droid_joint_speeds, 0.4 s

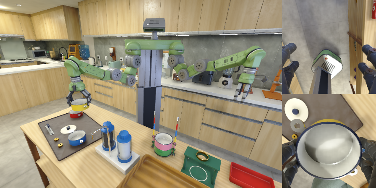R joints 51 22 83 12 109 160 -28, 401 -587 266, -1 0 -100, 7 100 0, 98, tips 18 -57 147, 18 56 147, -18 56 147, -18 -57 147. L joints 24 52 61 2 114 154 -143, 599 426 335, 0 0 -100, 60 -80 0, 115, tips 19 66 147, 18 -65 147, -18 -65 147, -18 65 147. Torso joints 707. Base. Camera 1241 -318 642, -92 15 -37, 16 99 1

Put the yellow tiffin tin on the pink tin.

[-0.48, 0.75, -0.47, -0.23, -0.16, 0.16, 0.24, 0.34, 0.000, 0.000, 0.000, 0.000, 0.000, 0.000, 0.000, 0.000, 0.000, 0.000, 0.000, 0.000, 0.00, 0.00, 0.01, 0.00, 0.00, 0.00, 0.00, 0.09, 0.000, 0.000, 0.000, 0.000, 0.000, 0.000, 0.000, 0.000, 0.000, 0.000, 0.000, 0.000, 0.000, 0.000, 0.000, 0.000]
